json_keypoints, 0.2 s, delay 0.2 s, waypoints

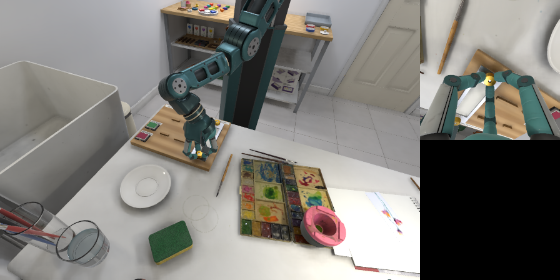R 369 -329 43, -1 0 -100, -47 -88 0, 19, tips 0 -18 151, 15 9 151, -15 9 150. Base. Camera 780 -392 539, -67 16 -72, 18 98 5
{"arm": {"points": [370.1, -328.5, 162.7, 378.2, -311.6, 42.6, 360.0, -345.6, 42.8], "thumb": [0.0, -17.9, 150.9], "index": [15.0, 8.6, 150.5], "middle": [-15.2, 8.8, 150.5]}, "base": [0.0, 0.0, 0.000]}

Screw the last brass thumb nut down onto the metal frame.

{"arm": {"points": [369.0, -328.4, 162.6, 379.2, -322.3, 42.6, 359.0, -335.4, 42.6], "thumb": [0.0, -5.1, 144.6], "index": [-0.8, -0.7, 141.1], "middle": [0.7, -0.6, 140.9]}}
